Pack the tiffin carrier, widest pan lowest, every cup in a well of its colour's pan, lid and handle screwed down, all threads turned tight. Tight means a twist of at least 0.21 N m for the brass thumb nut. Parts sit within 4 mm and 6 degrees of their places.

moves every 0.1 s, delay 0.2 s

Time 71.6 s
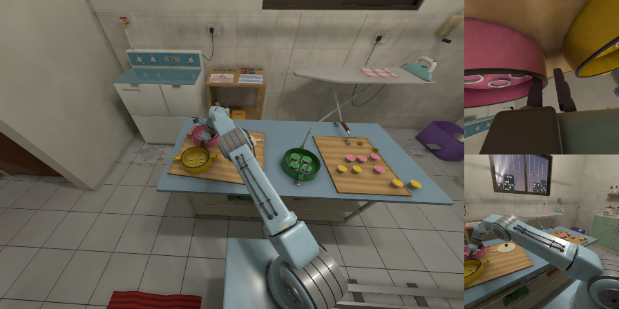C547 R453656415451587494484485403018e502591343

R498503499
hold
hold
R501500500500500500482
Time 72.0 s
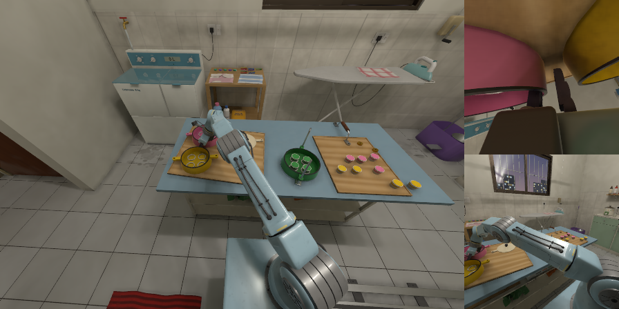C547 R451659414451587494484485402018e501592343

hold
hold
hold
hold
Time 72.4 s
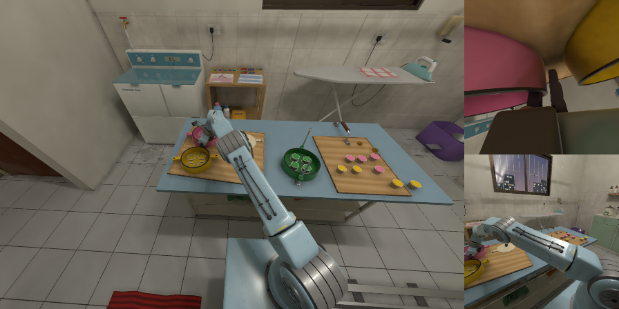C547 R452659414451587494484485403006e501592343

hold
R500491500
R501481499500500500500
R509468497501496500500
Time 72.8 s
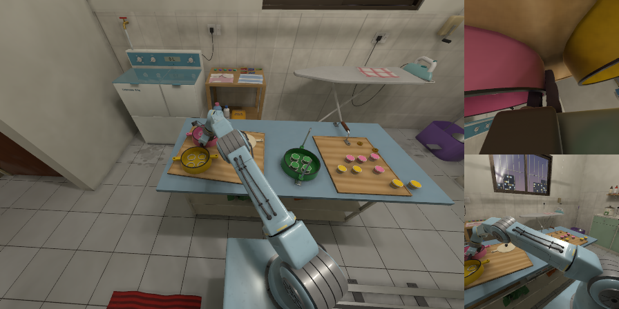C547 R452659414451587494484485402006e501592343

R520460494501493500500
R534461490501492500500
R542468486501491500500
R548474485500491500500
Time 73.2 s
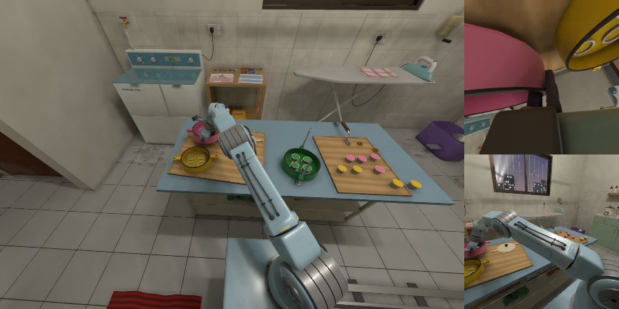C547 R456647413451587491489484402006e504584341

R550479484500491500500e521467492
R552483484500491500500
R552485484501490499500
R553487484501490499500
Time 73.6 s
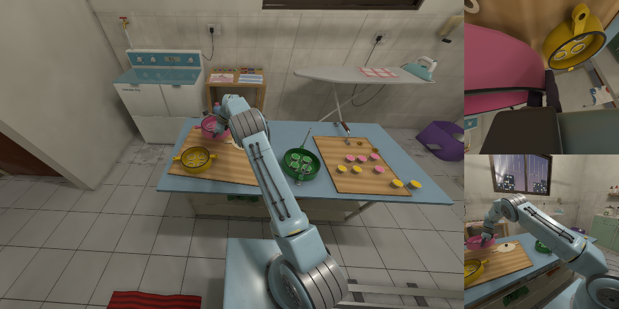C547 R475636406452587485502484401006e513567337

R553488483500491500500
R553489483500491500500
R553489483500491500500
R553489483500491500500
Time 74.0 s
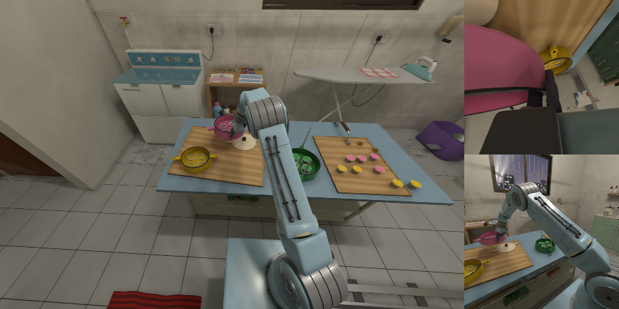C547 R498630400455587479516485403006e524556335

R553489484501491500500
R553489483501491500500
R553489483500491500500
R554490483500490500500
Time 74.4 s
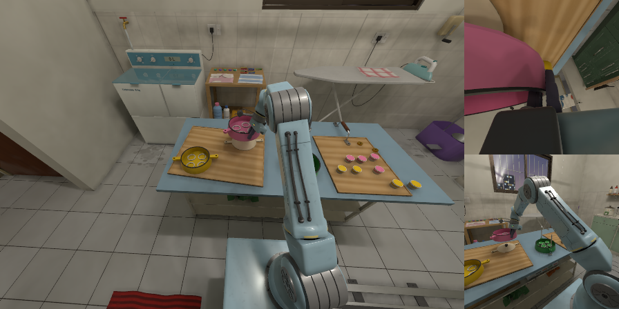C547 R521626393458587473529485406006e536549332

R553490483501489500500
R553489483501488500500
R553489483500487500500
R553490483500486500500
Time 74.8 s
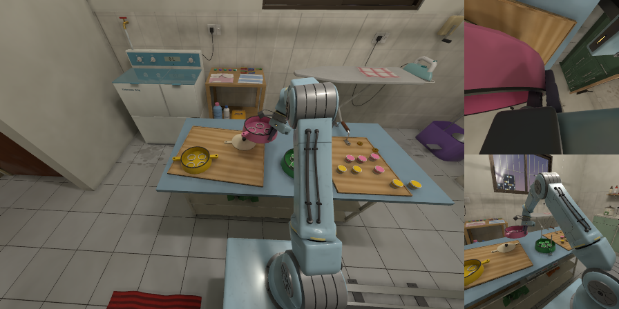C547 R544622385463587467543485411006e547545329

R554490483501486500500
R553489483501486500500
R554489482500486500500
R554490482500486500500
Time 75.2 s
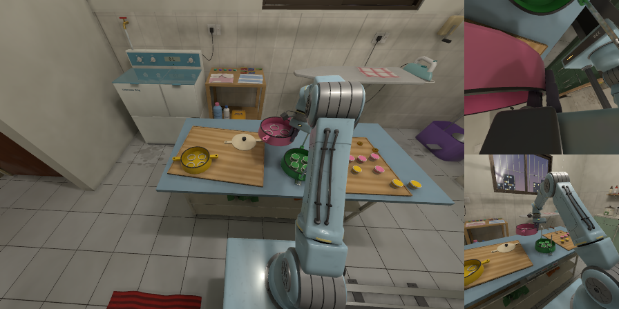C547 R567617378470587461560485422006e558543326

R552491483500487500500
R551492483500487500500
R548494485501488500500
R535499489501491500500
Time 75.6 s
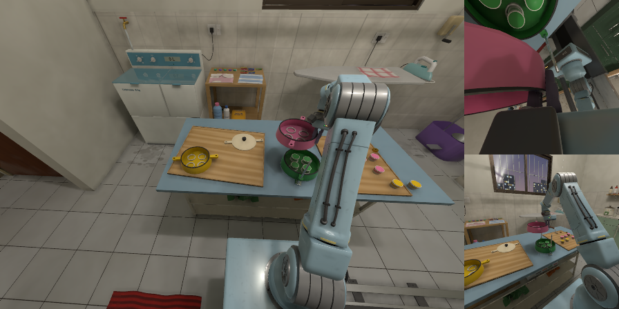C547 R590613371480587455575485436006e568543324

R520503493500495500500
R508503498
R503502500
R500501500501500501500
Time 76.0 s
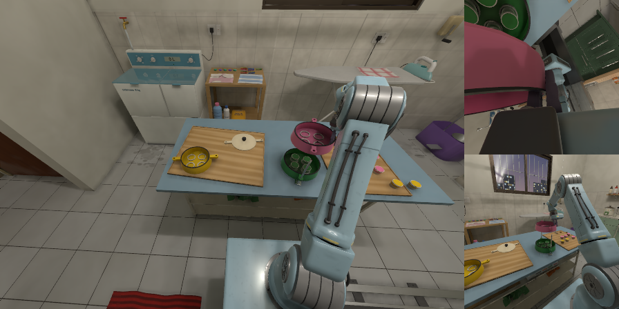C547 R605613366486587453583484447006e574544322

hold
hold
hold
hold
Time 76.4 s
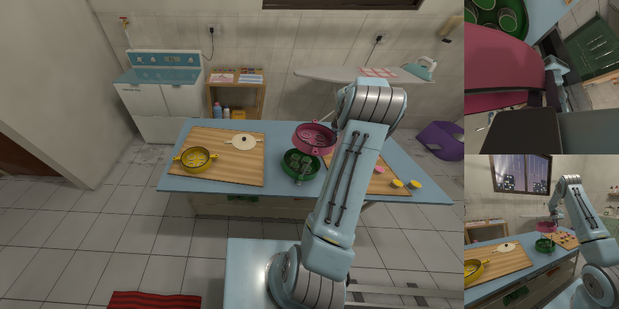C547 R606613366486587453584485447006e575544322

hold
R499507500500499502500
R499515500501498502500
R500520501501498502500
R500519501501498502500
R500516501501499502500
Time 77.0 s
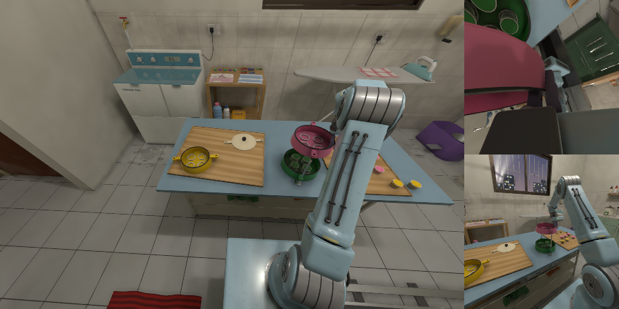C547 R606618366486587453585486449006e575545323

R500513500
R500518500
R499528500
R499536500
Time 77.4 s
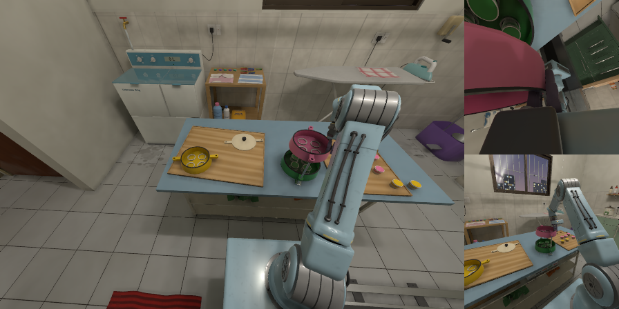C547 R606625366485587454585488450006e576547325

R500539500
R500534500
R500524499
R500513500
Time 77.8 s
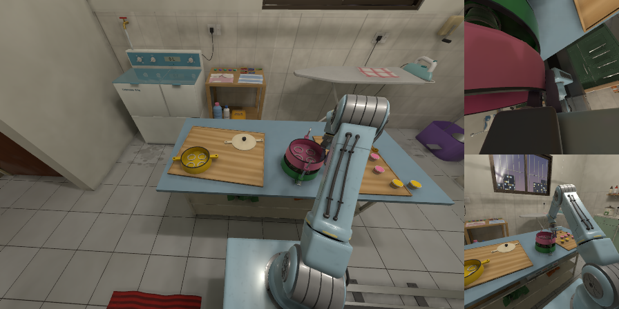C548 R606641366485587453585488450006e578553329

R500508500
hold
hold
hold
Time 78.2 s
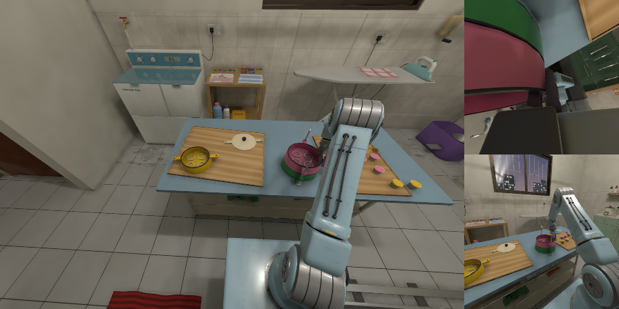C547 R606647366485587454585488449006e579556332

R500500500500500500510
R500500500500500500509
hold
hold
hold
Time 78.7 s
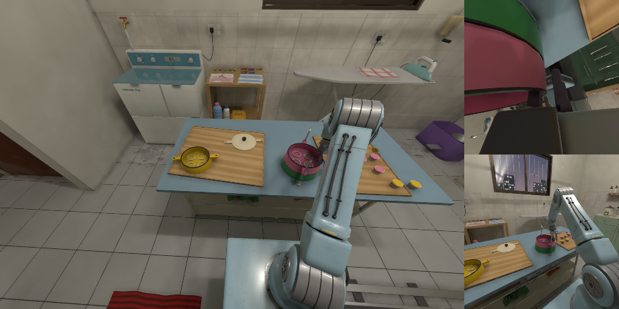C547 R606647366485587453585487449015e579556332

hold
R501494503
R501488507
R501481512501498500500
R502477514503495500500
R501479511506492501500
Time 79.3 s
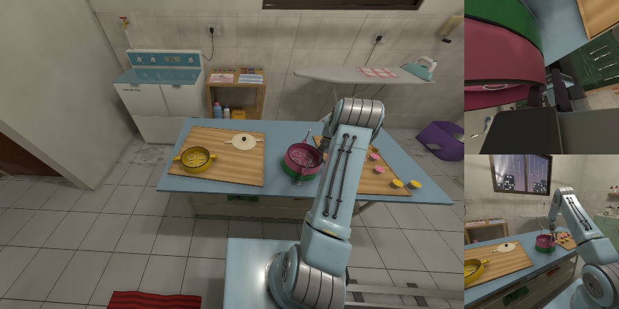C547 R606644367485587454585488449015e579556332

R500484506509489501500
R498488503510487501500
R497488503510486500500
R497489504509487500500
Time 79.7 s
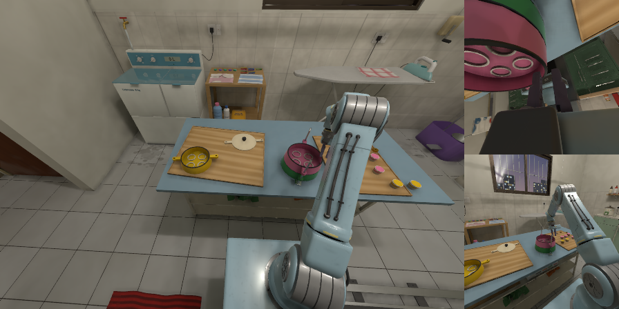C547 R607636372489591460591492459015e578552329

R497490505508489500500
R499494505506492500500
R499496504504494501500
hold
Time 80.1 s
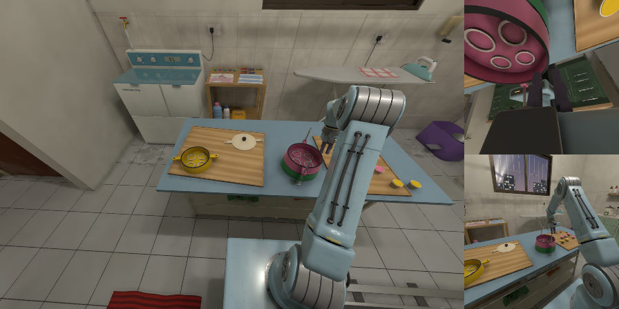C547 R605631374496596471597497476015e576545323

R500499501
hold
hold
B500499500
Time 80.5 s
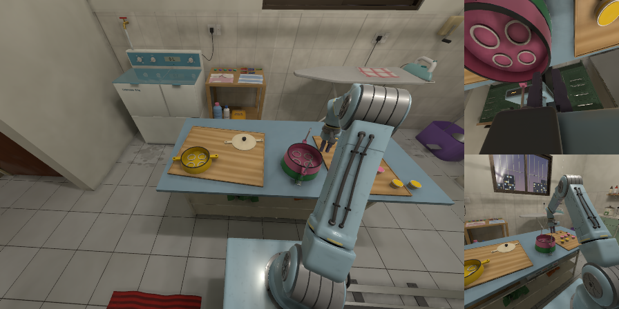C547 R605630375496597474598499481015e576544322

B500492500
B500481500
B500467500
B500456500
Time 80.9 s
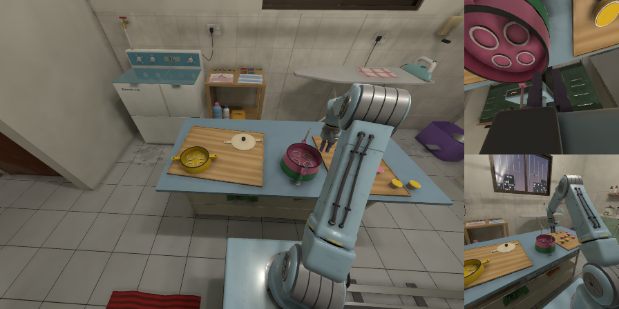C547 R605630375496597474598499481015e575544322

B499447501
B499442501
B500441500
B500443500
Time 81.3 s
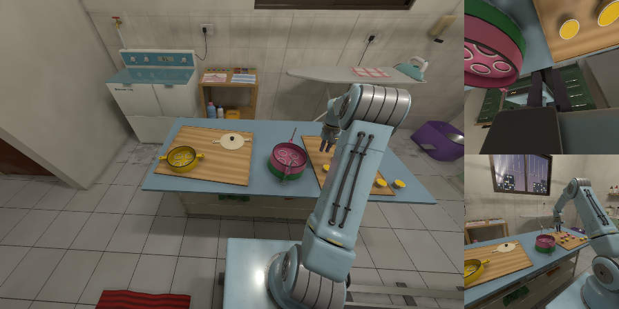C547 R605630375496597474598499481015e573544322

B499448500
B499457501
R499500500 B500469500
B500483500
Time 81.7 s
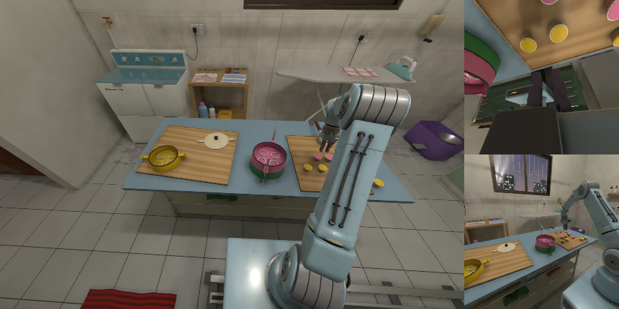C547 R605630375496597474598499481015e573544322

hold
hold
hold
hold
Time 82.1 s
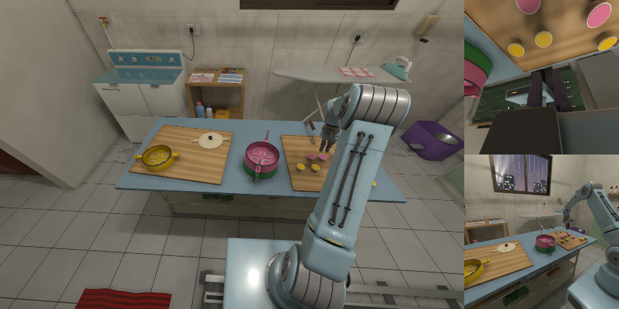C547 R605630375496597474598499481015e576544322

hold
hold
R500500502501498500500
R499500504502495500500
R499505507504490501500
